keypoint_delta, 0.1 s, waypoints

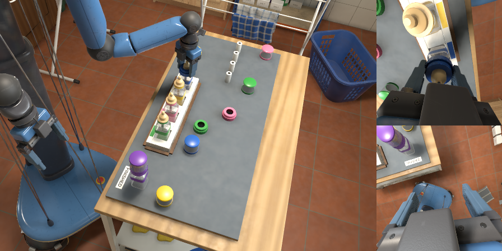R -317 841 527, 30 95 -13, -40 0 -92, 94. L 65 977 1017, 0 100 0, -69 1 72, 54. Base. Camera 1950, 6 80 60, 100 -7 0

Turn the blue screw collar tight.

R499500500500500500499500500 L500500500506500494487501506 B500500500
